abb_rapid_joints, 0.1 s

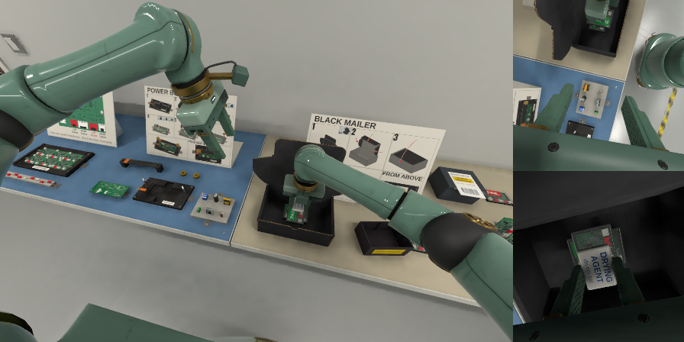R joints 65 8 -79 67 87 -99 89, 513 -31 87, 10 -1 -99, -2 -100 0, 35. L joints 90 48 -71 111 128 -109 7, 448 169 355, 15 -25 -96, -99 1 -15, 60. Torso joints 444. Base. Camera 113 18 633, 68 16 -72, 23 -97 0
T_ROB_R: MoveAbsJ [64.8,8.2,-78.7,67.4,87.0,-99.2,89.5], vmax, fine, tool0;
T_ROB_R: g_MoveTo 35.1;
T_ROB_L: MoveAbsJ [89.7,47.8,-70.7,111.4,127.9,-109.2,7.3], vmax, fine, tool0;
T_ROB_L: g_MoveTo 60.1;
Set_torso [443.8];
Set_base [0.0,0.0,0.0];

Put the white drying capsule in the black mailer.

T_ROB_R: MoveAbsJ [62.7,6.4,-78.7,61.5,83.0,-94.0,84.1], vmax, fine, tool0;
T_ROB_R: g_MoveTo 27.2;
T_ROB_L: MoveAbsJ [89.7,47.9,-70.7,111.5,128.0,-109.2,7.3], vmax, fine, tool0;
Set_base [-0.1,0.0,0.0];
